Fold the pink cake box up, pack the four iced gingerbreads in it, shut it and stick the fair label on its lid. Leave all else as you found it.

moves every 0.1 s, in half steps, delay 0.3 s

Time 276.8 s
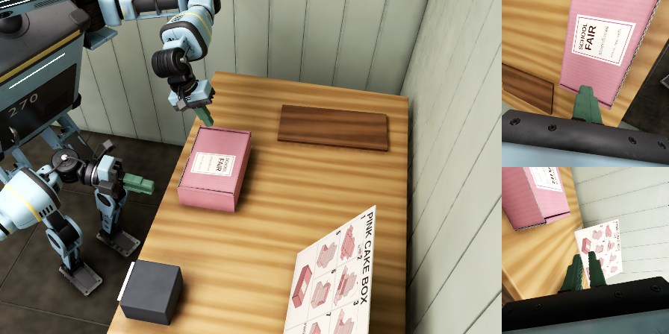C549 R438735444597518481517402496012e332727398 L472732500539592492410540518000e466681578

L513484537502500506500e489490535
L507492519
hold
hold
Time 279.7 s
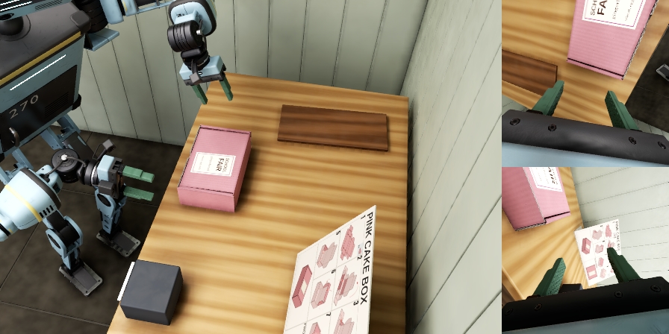C549 R438734444597518481517402496070e333728398 L477726515533594493408534519070e462679596

done
